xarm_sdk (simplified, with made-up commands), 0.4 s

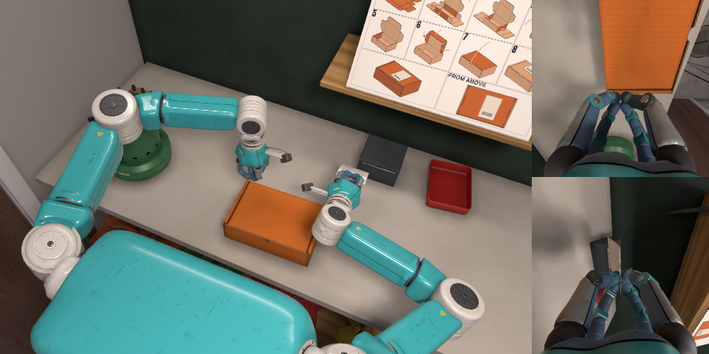R 561 -166 1029, 94 1 -35, 25 -72 65, 0, tips 0 -6 122, 6 0 123, 0 6 122, -6 0 122. L 483 72 1016, 1 0 -100, -69 -72 -1, 5, tips 0 9 124, 8 0 123, 0 -9 123, -9 0 123. Base. Camera -163 -227 1945, 56 23 -80, 39 -92 1
right.set_servo_cartesian([561.5, -166.3, 1029.2, 118.7, -42.5, 70.0])
right.set_gripper_position(0)
right.move_thumb(0.0, -5.7, 121.6)
right.move_index(5.7, 0.0, 122.7)
right.move_middle(0.0, 6.1, 121.9)
right.move_ring(-5.6, 0.0, 122.3)
left.set_servo_cartesian([483.0, 71.9, 1015.8, -179.7, -0.3, -44.0])
left.set_gripper_position(35)
left.move_thumb(0.0, 9.5, 123.8)
left.move_index(8.4, 0.0, 123.4)
left.move_middle(0.0, -9.1, 123.4)
left.move_ring(-8.5, 0.0, 123.4)
base.move(0.0, 0.0, 0.0)

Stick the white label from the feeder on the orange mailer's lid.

right.set_servo_cartesian([483.1, -99.7, 1027.2, 119.6, -42.0, 70.7])
right.move_thumb(0.0, 10.8, 110.3)
right.move_index(-20.3, -1.0, 101.7)
right.move_middle(0.0, -18.9, 102.9)
right.move_ring(22.4, 0.0, 98.3)
left.set_servo_cartesian([482.5, 72.6, 1016.3, -179.7, -0.3, -44.2])
left.set_gripper_position(25)
left.move_thumb(0.0, 8.9, 123.6)
left.move_index(8.2, 0.0, 123.3)
left.move_middle(0.0, -8.3, 122.9)
left.move_ring(-8.3, 0.0, 123.4)
base.move(0.1, 0.0, 0.0)
